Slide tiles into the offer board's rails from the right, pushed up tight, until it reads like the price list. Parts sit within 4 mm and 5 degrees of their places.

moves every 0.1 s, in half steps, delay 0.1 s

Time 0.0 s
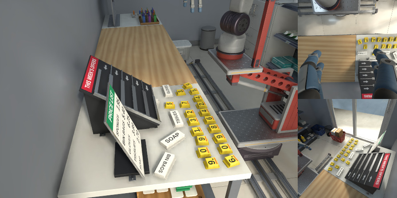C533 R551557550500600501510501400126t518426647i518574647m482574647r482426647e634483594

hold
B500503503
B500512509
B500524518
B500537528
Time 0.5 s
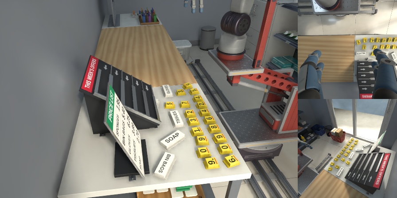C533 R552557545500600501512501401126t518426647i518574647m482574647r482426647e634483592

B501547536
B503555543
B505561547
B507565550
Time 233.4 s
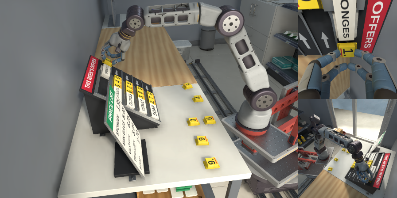C533 R447602505444578528418444493031t519477646i518523646m482507641r482493641e577559486

R494510498
R488518495500502503500
R488520495
R493510496500500500500
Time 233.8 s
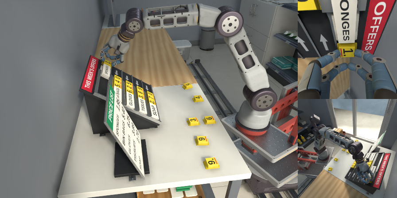C533 R446604504443577529418443493031t519477646i518523646m482507641r482493641e576560486

R497506495
R501502487
R503502476
R505502464
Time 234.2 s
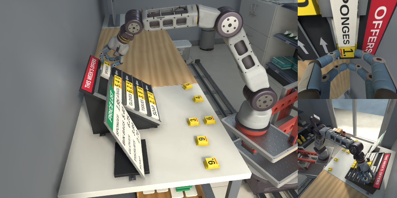C533 R445605503444577529418443493031t518477646i518523646m482507641r482493641e575560485

R507502450
R506502441
R506502441
R505500451
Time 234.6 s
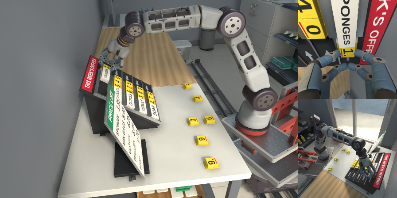C533 R447605492444577529418443493031t518477646i518524646m482507641r482493641e576559482

R502500470
hold
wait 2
R500500497t500506498i500491498m500499500
R501500496t500501500i500499500m500499500r500501500
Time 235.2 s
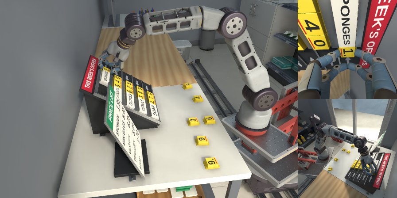C533 R447605486444577529418443493031t518477646i518524646m482507641r482493641e577559479

R501498496t500499500i500501500m500501500r500499500
R501498498
R503498500t500499500i500500499m500502500r500498500
R506496500t500499500i500501500m500502500r500498500
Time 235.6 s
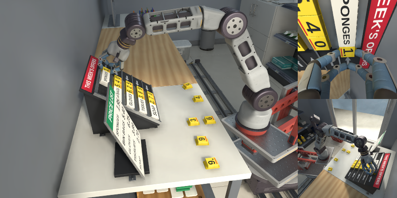C533 R448605486444577529418443493035t518475647i518526647m482508642r482493641e577559479

R517486496t500495500i500505500m500506501r500494501
R533480489500500497500t500492500i500509500m500517503r500483503
R559488472500502494500t500489500i500511500m500522504r500478504
R580504453501502490500t500489500i500511500m500522504r500477504
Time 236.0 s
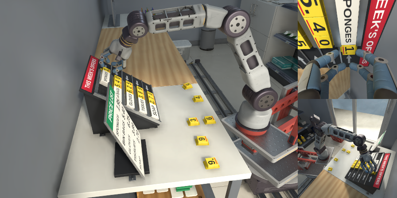C533 R451603485444578529418443493044t518471647i518530647m482515643r482486643e580558479

R589520440501502487500t500491500i500509500m500517502r500482502
R586532437500502484500t500495500i500505500
R583538435502502483500t500499500i500501500m500506500
R583536435502502483500i500499500
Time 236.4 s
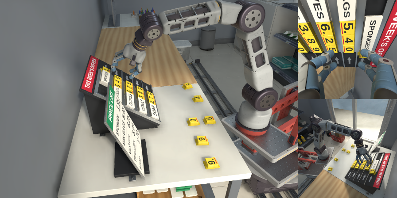C533 R469606473451582530414450494066t518459647i518541647m482538647r482462646e592552476

R583538435500502482500
R583538435500502482500r500499500
R582538433501502480500
R582538436500502479500
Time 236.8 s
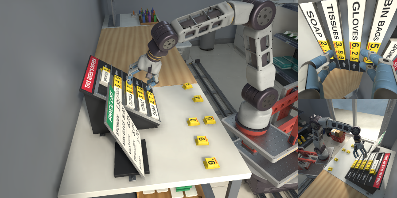C533 R485613461460586531409460495066t518460647i518541647m482540647r482461646e599550474

R582538436500502479500
R583538435500502479500
R582538433501502480500
R583538435500504482500
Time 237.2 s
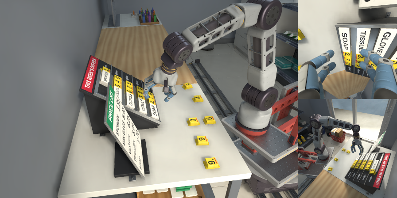C533 R502621448473591532404473496065t518460647i518541647m482540647r482460646e603550470

R583538435500504482500
R582538436500502482500
R581540435500502482500
R582540436499502483500
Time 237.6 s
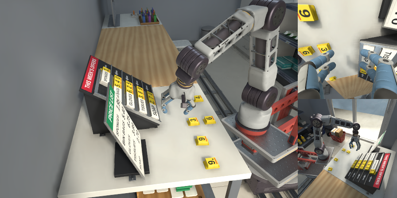C533 R520629434485593534401485497065t518460647i518541647m482540647r482460646e605550466

R582542436500502484500
R575542441501502487500
R555542455501502490500
R534536474
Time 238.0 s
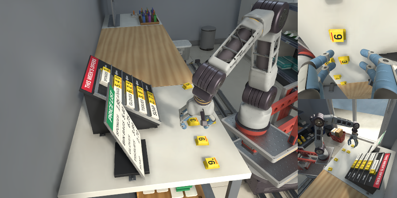C533 R540639419497594535400497499065t518460647i518541647m482540647r482460646e605551461

R516522488498500496500
hold
hold
hold
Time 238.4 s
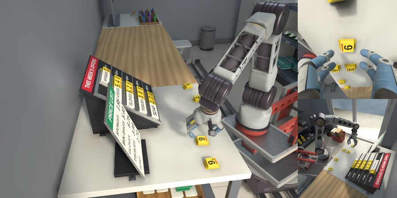C533 R544644415500594534400500499065t518460647i518541647m482540647r482460646e605551458

hold
hold
R499500502
hold
R499500502
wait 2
R500514500500502500500t500502500i500498500m500498500r500502500
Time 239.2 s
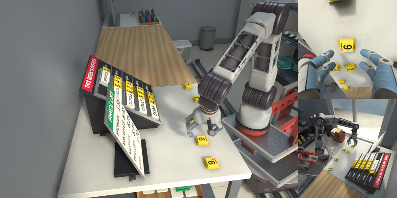C533 R544644416500594534400500499065t518460647i518541647m482540647r482460646e605551459

R502528501t500505500i500495500m500495500r500505500
R502528501t500508500i500492500m500491500r500509500
R502518501t500510500i500489500m500489500r500511500
R500510500t500511500i500488500m500488500r500512500
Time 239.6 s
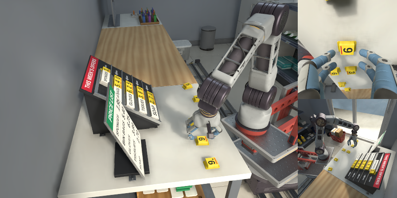C533 R544648416500594534400500500057t518464647i518537647m482536647r482464646e604552458

Rt500511500i500488500m500488500r500512500
Rt500511500i500488500m500489500r500511500
Rt500504499i500495499m500495499r500504499
Rt500506497i500489496m500492497r500507497
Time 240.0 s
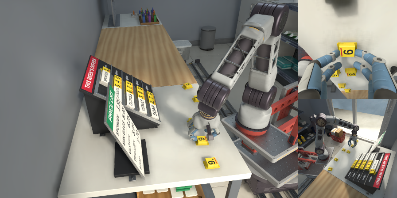C533 R544649416500594534400500500033t518476647i518525647m482522647r482478646e604552457

Rt500511495i500483493m500488494r500512495
Rm500489496
R500496500t500513496i500483494m500491497r500509497
R500490500i500483495m500496499r500504499
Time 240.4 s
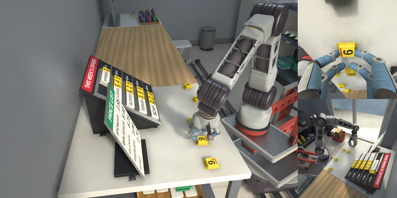C533 R544649416500594534400500500031t518476646i518523646m482511642r482489642e604552457

R497474503500500503500m500498500
R491460508
R472444523500500506500
R450436542499500507500
